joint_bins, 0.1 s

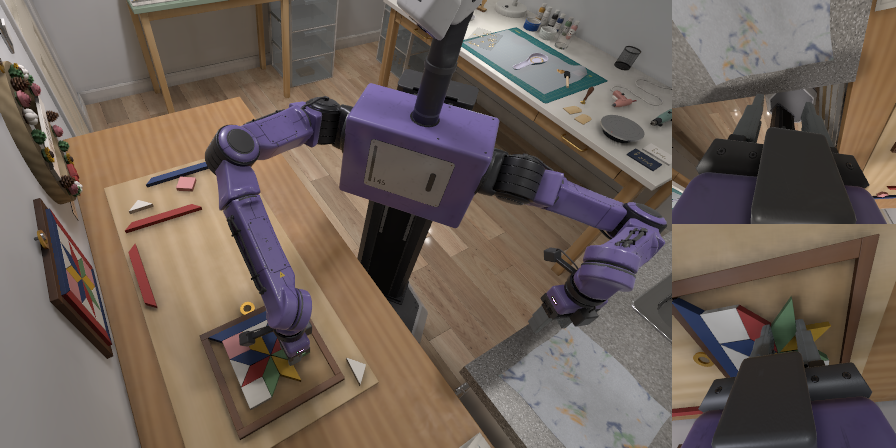R joints 107 23 55 85 89 77 69, 549 -112 41, 0 0 -100, 62 78 0, 33. L joints 139 104 61 133 -28 -144 122, 330 390 187, 0 0 -100, 53 -85 0, 55. Torso joints 750. Base. Camera 863 53 934, -61 -18 -77, -36 93 7

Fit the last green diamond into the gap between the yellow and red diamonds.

128 128 128 128 128 128 128 118 128 128 128 128 128 128 128 150 128 128 128 128
